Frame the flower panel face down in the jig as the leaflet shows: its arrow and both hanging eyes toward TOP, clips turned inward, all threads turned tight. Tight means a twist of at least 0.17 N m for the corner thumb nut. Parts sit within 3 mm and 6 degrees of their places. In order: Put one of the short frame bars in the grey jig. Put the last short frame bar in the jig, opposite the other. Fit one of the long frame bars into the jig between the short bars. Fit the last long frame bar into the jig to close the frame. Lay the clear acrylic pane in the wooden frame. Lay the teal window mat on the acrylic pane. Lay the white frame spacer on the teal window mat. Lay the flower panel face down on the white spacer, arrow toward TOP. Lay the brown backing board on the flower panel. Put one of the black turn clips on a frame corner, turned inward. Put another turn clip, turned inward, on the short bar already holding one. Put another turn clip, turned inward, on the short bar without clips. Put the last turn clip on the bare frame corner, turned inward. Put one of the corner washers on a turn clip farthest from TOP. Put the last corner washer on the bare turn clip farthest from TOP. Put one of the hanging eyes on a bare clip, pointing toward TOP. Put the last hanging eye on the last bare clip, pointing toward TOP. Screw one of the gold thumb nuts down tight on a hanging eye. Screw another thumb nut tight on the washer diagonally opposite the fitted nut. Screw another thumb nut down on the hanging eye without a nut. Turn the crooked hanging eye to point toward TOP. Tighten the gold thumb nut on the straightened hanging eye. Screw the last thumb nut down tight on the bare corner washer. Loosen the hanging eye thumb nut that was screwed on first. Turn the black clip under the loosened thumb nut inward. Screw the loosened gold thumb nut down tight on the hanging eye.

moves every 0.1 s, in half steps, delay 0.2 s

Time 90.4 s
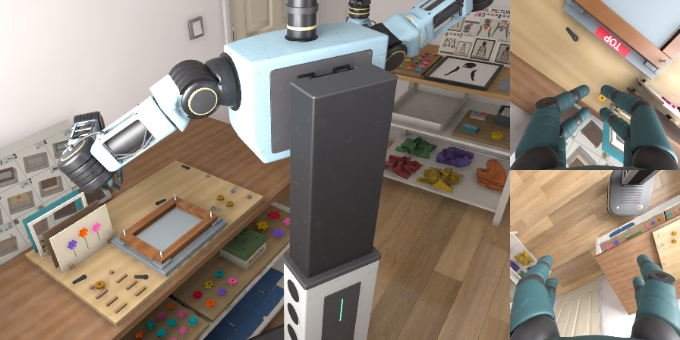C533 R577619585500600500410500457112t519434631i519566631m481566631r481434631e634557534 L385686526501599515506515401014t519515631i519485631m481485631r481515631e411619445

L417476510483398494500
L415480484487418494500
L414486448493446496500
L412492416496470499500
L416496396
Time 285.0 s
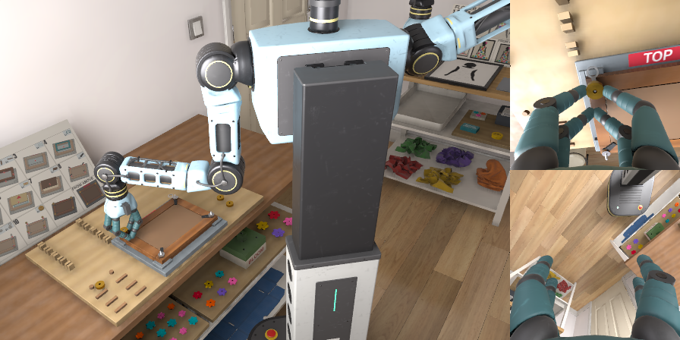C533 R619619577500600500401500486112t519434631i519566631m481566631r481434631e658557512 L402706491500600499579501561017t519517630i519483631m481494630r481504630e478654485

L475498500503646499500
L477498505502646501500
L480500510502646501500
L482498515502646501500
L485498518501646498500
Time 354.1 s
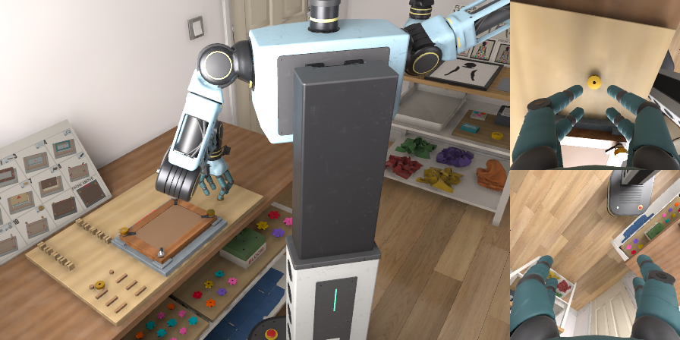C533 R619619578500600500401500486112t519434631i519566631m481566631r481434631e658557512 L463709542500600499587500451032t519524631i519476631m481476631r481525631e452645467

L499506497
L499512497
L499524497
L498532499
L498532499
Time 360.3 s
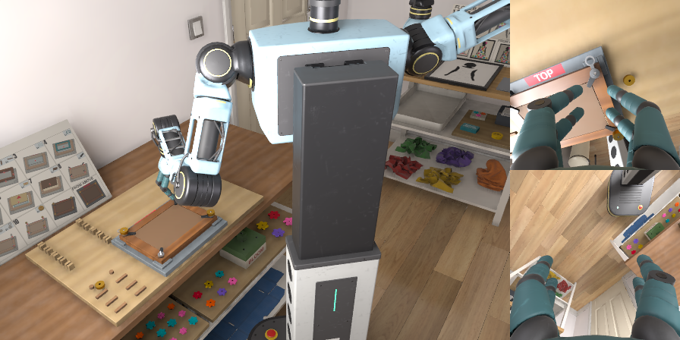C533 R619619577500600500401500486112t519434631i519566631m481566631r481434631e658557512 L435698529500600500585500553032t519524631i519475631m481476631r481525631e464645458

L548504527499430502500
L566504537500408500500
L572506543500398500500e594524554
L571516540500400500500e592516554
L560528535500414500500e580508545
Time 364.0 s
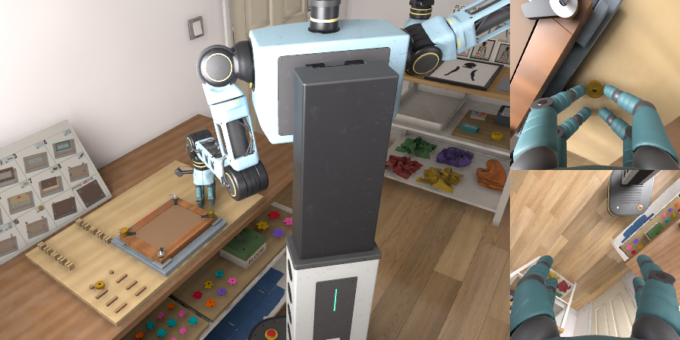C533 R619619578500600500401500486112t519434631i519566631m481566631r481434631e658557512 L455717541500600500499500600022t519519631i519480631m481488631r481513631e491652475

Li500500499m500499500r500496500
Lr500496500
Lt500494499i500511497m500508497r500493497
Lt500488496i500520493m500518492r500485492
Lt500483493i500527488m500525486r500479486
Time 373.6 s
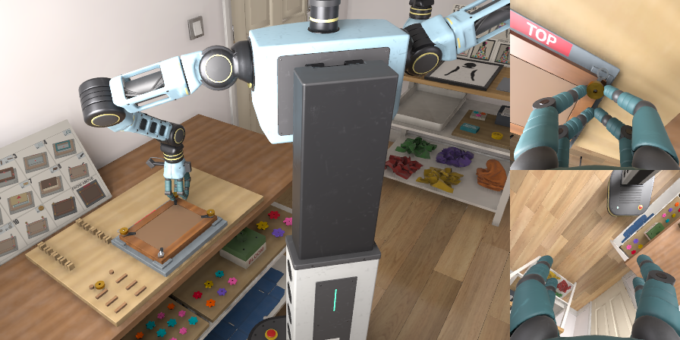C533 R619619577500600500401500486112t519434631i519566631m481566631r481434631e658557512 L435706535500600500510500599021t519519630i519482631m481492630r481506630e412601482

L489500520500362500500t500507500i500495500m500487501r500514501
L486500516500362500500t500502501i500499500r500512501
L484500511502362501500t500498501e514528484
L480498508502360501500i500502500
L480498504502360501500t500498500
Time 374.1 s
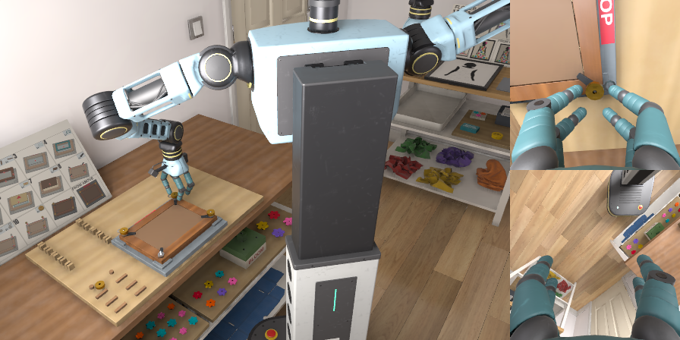C533 R619619578500600500401500486112t519434631i519566631m481566631r481434631e658557512 L433706540500600500421501561034t519526631i519476631m481479631r481520631e414608479

L479500499500362500500m500499500
L478500495500362500500
L480500491500362500500r500501500e522532472
L481500487500362500500e527534465
L485500482500362500500e532538462
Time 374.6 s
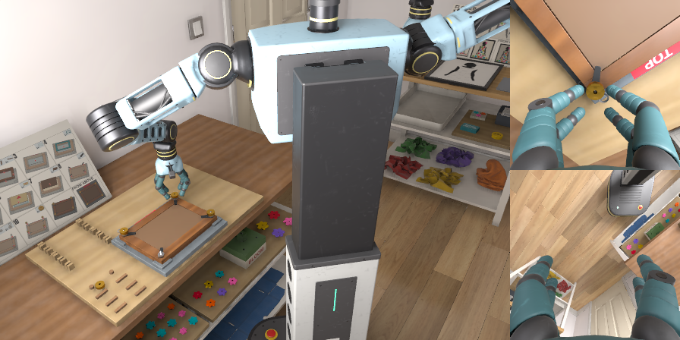C533 R619619578500600500401500486112t519434631i519566631m481566631r481434631e658557512 L428706540500600500408500461029t519523631i519477631m481478631r481522631e417613475

L488500479499362502500e536540461
L493500477499362502500
L497500476500362500500
L501500477500362500500
L508500477500362500500
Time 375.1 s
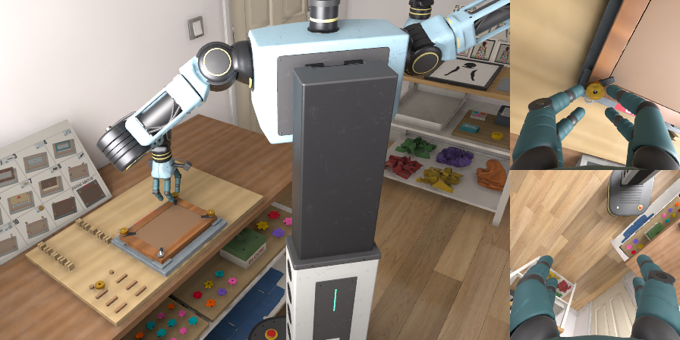C533 R619619578500600500401500486112t519434631i519566631m481566631r481434631e658557512 L425706536500600500498500400029t519523631i519477631m481477631r481523631e426623465

L511500478499362502500
L515500482499362502500
L518500485499362502500
L520500490500362500500
L521500494500362500500t500495500i500504500m500505500r500496500
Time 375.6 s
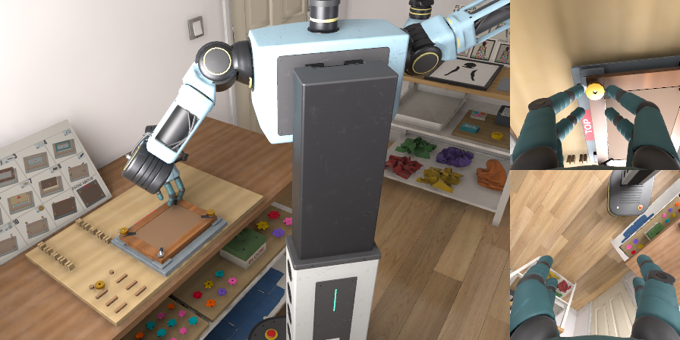C533 R619619577500600500401500486112t519434631i519566631m481566631r481434631e658557512 L427706532500600500580500440029t519523631i519477631m481477631r481523631e438632459

L522502499500362500500
L522502503499362502500t500495500i500504500m500505500r500496500
L521502507499362502500t500499500i500504500m500505500r500496500
L520500511499362502500i500505500m500505500r500496500e590540540
L516500516500362500500i500499500m500505500r500496500e585536549
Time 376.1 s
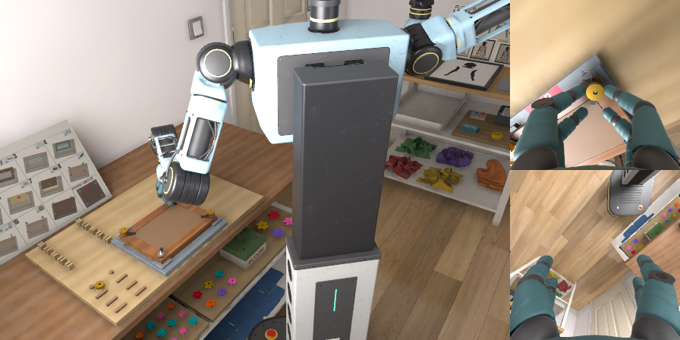C533 R619619577500600500401500486112t519434631i519566631m481566631r481434631e658557512 L432706532500600500592499540022t519519631i519481631m481482631r481519631e457644460

L511500518500362500500m500505500r500496500e582530557
L508500520500362500500m500505500r500496500e581526567
L504500518498370499500m500505500r500496500e574518569
L502500513497410501500m500505500r500496500
L500500506499454502500m500505500r500496500
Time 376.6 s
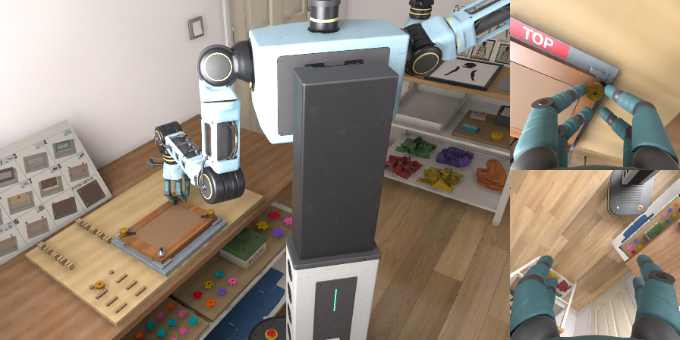C533 R619619578500600500401500486112t519434631i519566631m481566631r481434631e658557512 L435706535501600501511499599023t519519631i519480631m481489631r481513631e476652471

L499500502499486502500m500505500r500496500
Lm500503500r500496500
Lr500496500
L499500497500508500500r500495500
L497500491500548500500t500493497i500509497m500510495r500492496
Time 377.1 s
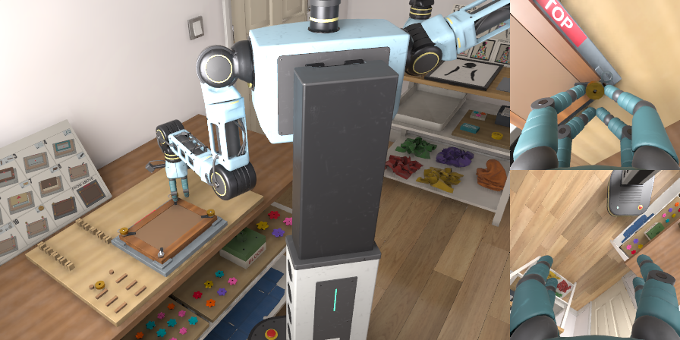C533 R619619578500600500401500486112t519434631i519566631m481566631r481434631e658557512 L435706537500600500481500598023t519519631i519480631m481495631r481509631e483653477

L497500482500592500500t500489496i500516495m500516492r500486493e448490447
L495500477500626500500t500489496i500516494m500517491r500486492e425482433
L491500476500638500500t500489496i500518493m500518490r500484491e415474432
L486500479501640498500t500488495i500519492m500520488r500481489e411466439
L483500482501640498500t500486495i500522491m500522487r500479488e406460448
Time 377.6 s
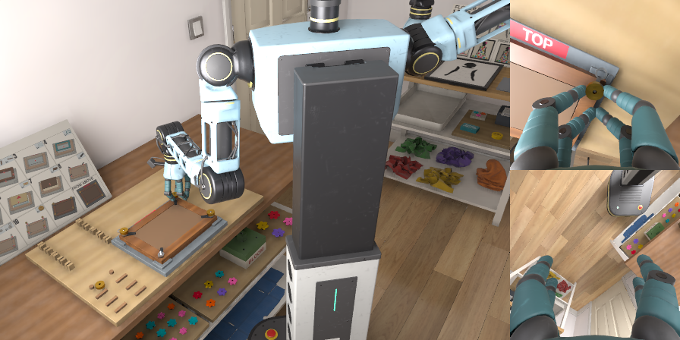C533 R619619578500600500401500486112t519434631i519566631m481566631r481434631e658557512 L435707534499600499544501590018t519516630i519482630m481496631r481507631e472650468

L480500485501640498500t500485494i500524489m500524485r500477486
L476498490501640498500
L475498494501640498500
L475500500501640498500
L475500504501640498500
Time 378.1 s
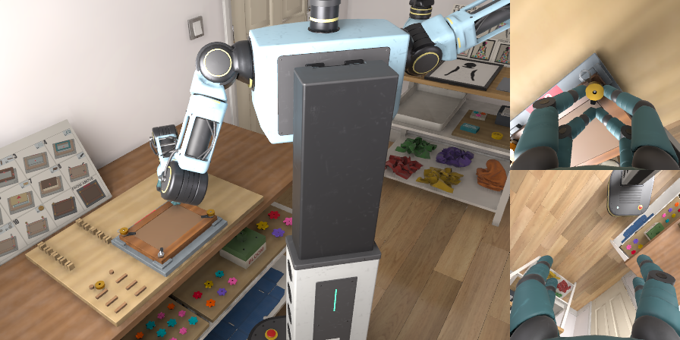C533 R619619577500600500401500486112t519434631i519566631m481566631r481434631e658557512 L431707531500600500599501517017t519516630i519483630m481496631r481507630e456643460

L478498510501640498500
L481498513501640498500
L484500518500640500500
L489500520500640500500
L493498521500638500500
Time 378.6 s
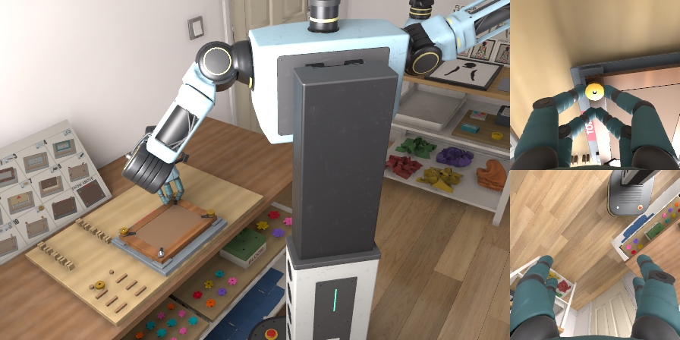C533 R619619577500600500401500486112t519434631i519566631m481566631r481434631e658557512 L426707533500600500563500422017t519516630i519483630m481496631r481507630e438632459

L497498522501638498500
L501500522501638498500
L508500520501638498500
L511498518500638500500
L516500514500640500500
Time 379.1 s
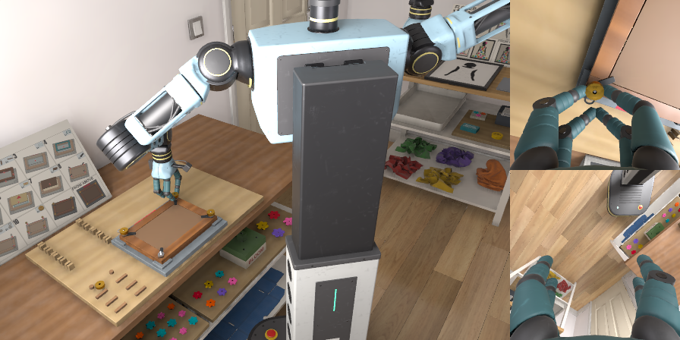C533 R619619578500600500401500486112t519434631i519566631m481566631r481434631e658557512 L426707538500600500463500407017t519516630i519483630m481496631r481507630e424621467

L520500511500640500500
L522500505501640498500
L523500501501638498500
L522500497501638498500
L521500492500638500500
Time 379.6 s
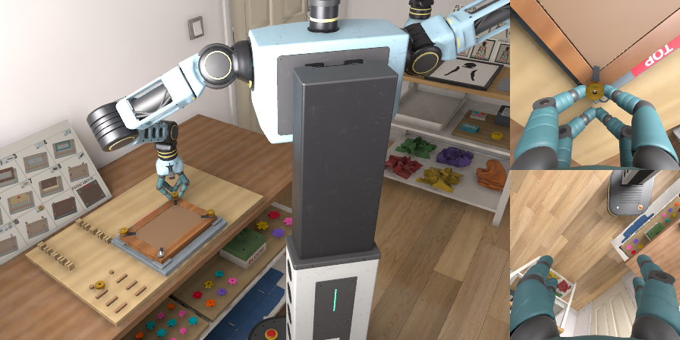C533 R619619578500600500401500486112t519434631i519566631m481566631r481434631e658557512 L430707541500600500400500497017t519516630i519483630m481496631r481507630e416612477

L519500487500640500500
L516500482500640500500
L513500479500640500500
L509500478500638500500
L504500476500638500500
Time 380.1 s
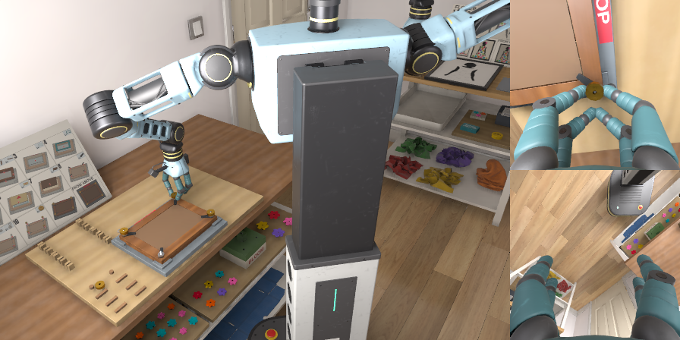C533 R619619578500600500401500486112t519434631i519566631m481566631r481434631e658557512 L434707539500600500439500579017t519516630i519483630m481496631r481507630e414608480

L501500477500630500500
L499500483500592500500
L499500491500548500500
hold
L499500497
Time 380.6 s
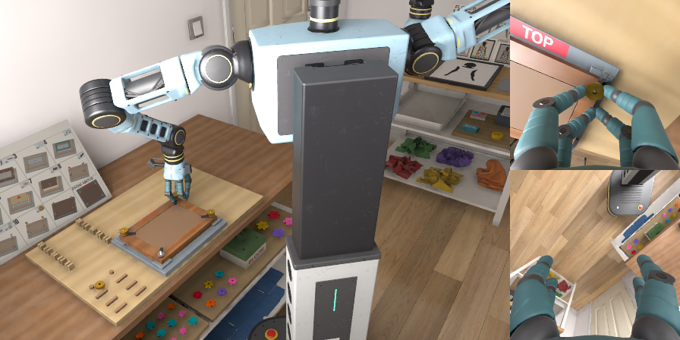C533 R619619578500600500401500486112t519434631i519566631m481566631r481434631e658557512 L435707535499600500525500597017t519516630i519483630m481496631r481507630e412602482

hold
Lt499489496i501518492m500518489r500483490
L499500497500496500500t500496499i500506498m500507497r500494497
L500500500500486500500t500501500i500499500m500499500r500501500
L500500506500450500500t500503500i500497500m500497500r500503500
L500500513501410498500t500504500i500495500m500495500r500504500e508524490
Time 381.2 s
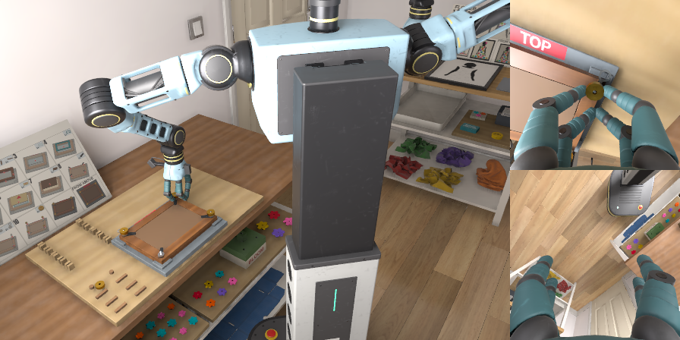C533 R619619578500600500401500486112t519434631i519566631m481566631r481434631e658557512 L435707535500600500527500596018t519517630i519483630m481496631r481507631e412601482

L498500518501380498500t500508500i500491500m500483500r500513500
L496500518500366500500i500491500
L492498518500362500500t500501500i500497500r500510500
L487498515500360500500i500503501
L484498511500360500500
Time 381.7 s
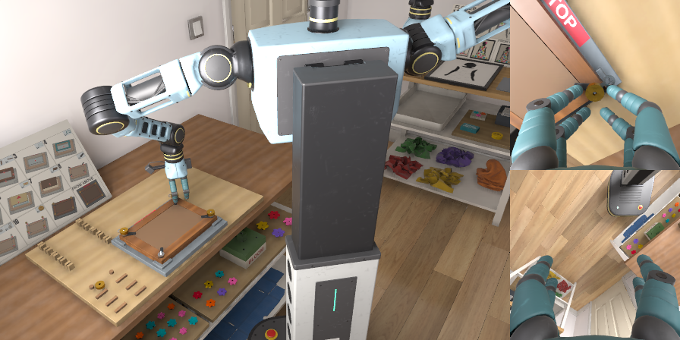C533 R619619578500600500401500486112t519434631i519566631m481566631r481434631e658557512 L434707537500600500464500593035t519525631i519474631m481483631r481518631e413606480

L480500508500360500500e511524485
L480500504500360500500i500502500e513524481
L479500499500360500500e516526478
L478498495500362500500t500500501e517524474
L478498491499362502500
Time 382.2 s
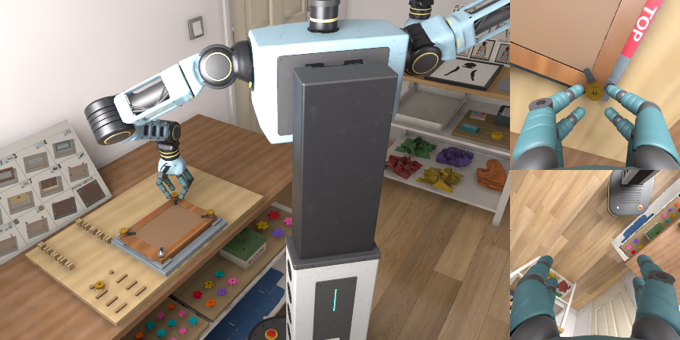C533 R619619578500600500401500486112t519434631i519566631m481566631r481434631e658557512 L431707540500600500401500514030t519523630i519477632m481477631r481523631e416611477

L482500485499362502500
L485500482499360502500
L490500480500360500500
L493498477500360500500
L497498476500360500500
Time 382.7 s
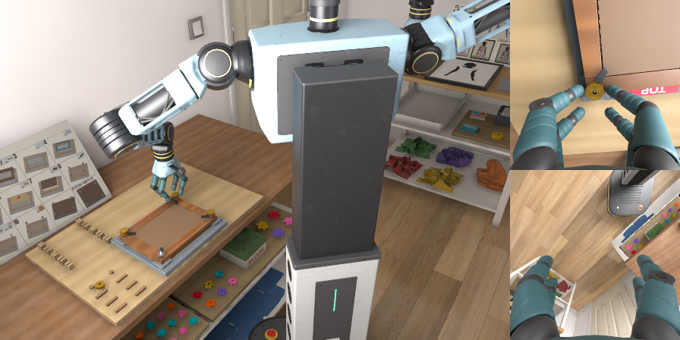C533 R619619578500600500401500486112t519434631i519566631m481566631r481434631e658557512 L426707539500600500439500421030t519523631i519477631m481477631r481523631e420617471

L502500475499360502500e554550457
L506500477499362502500e564556460
L511500478499362502500e568556466
L515500482499362502500
L518500485499360502500
